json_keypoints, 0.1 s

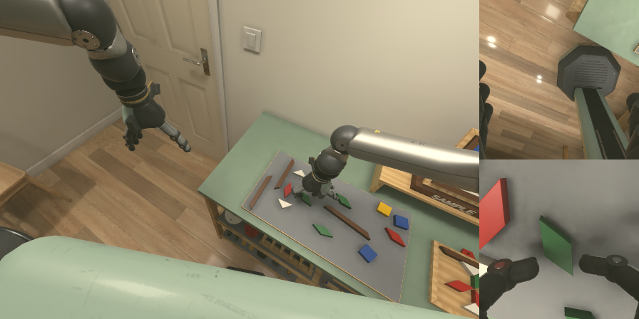R 481 -186 44, 0 1 -100, 25 -97 -1, 34, tips 0 -27 129, 23 102 129, 0 25 131, -23 103 129. L 426 288 321, 0 0 -100, 0 -100 0, 126, tips 0 76 145, 23 -74 147, 0 -74 147, -23 -74 147. Base. Camera 127 13 732, 57 10 -82, 17 -98 0
{"right": {"points": [480.8, -187.3, 164.2, 474.6, -160.2, 44.4, 488.1, -212.2, 44.0], "thumb": [0.0, -26.7, 129.3], "index": [23.0, 102.4, 129.2], "middle": [0.0, 24.8, 131.1], "ring": [-23.0, 102.9, 128.8]}, "left": {"points": [426.7, 288.3, 440.7, 426.5, 215.1, 320.8, 426.4, 361.2, 320.7], "thumb": [0.0, 75.7, 144.9], "index": [23.0, -74.1, 146.5], "middle": [0.0, -74.1, 146.5], "ring": [-23.0, -74.1, 146.5]}, "base": [0.0, 0.0, 0.000]}

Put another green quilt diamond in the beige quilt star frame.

{"right": {"points": [481.7, -187.2, 149.4, 475.8, -160.3, 29.6, 489.0, -211.7, 29.2], "thumb": [0.0, -26.6, 129.3], "middle": [0.0, 24.9, 131.0], "ring": [-23.0, 102.8, 128.9]}, "left": {"points": [426.6, 288.0, 440.9, 426.4, 214.9, 320.9, 426.4, 361.0, 320.8]}, "base": [0.0, -0.1, 0.000]}
